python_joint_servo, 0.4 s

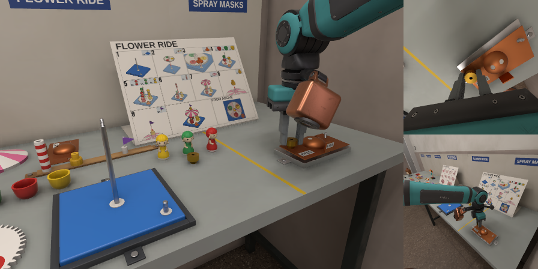R joints 10 11 100 0 70 -168, 738 -121 44, 0 0 -100, -38 -92 0, 26. Camera 347 283 263, 85 -39 -36, -43 -90 -3
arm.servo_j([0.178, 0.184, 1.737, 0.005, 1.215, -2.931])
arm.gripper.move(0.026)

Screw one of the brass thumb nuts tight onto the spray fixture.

arm.servo_j([0.178, 0.184, 1.737, 0.004, 1.214, -2.642])
arm.gripper.move(0.000)
